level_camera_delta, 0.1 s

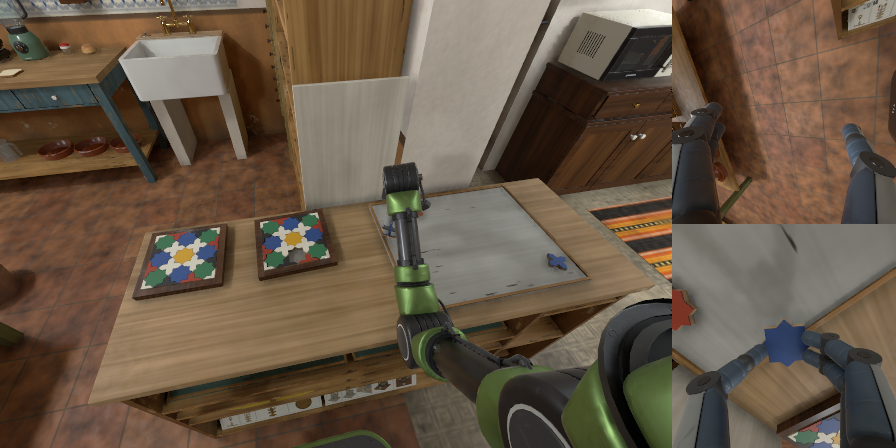R 171 631 577, -1 100 -1, -35 -2 -94, 37, tips 0 -27 144, 12 28 146, -12 27 146. L -509 849 -52, -44 90 4, 89 44 -9, 126, tips 0 75 145, 12 -74 147, -12 -74 146. Base. Head -12 47. Camera 1499, 0 73 68, 100 0 0

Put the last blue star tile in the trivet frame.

R427499482500483500485t500511497i500490497m500490497 L500500500t500500500i500500499m500500500 B500500500
